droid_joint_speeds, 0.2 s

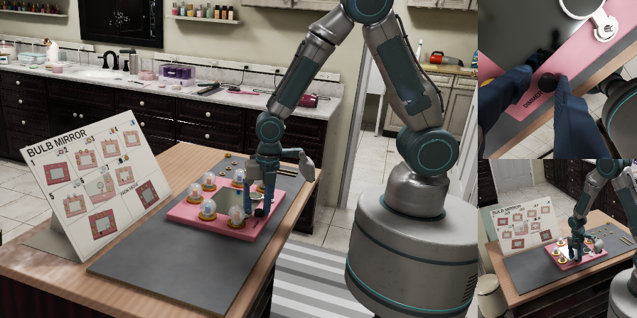R joints -42 26 129 0 26 -102, 335 271 56, -1 -1 -100, -59 -81 2, 37. Torso joints 199. Base. Camera -321 1061 609, 65 -67 -37, -70 -71 6

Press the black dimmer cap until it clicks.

[-0.02, -0.07, -0.11, 0.02, 0.12, 0.00, 0.59, 0.000, 0.000, 0.000, 0.00]
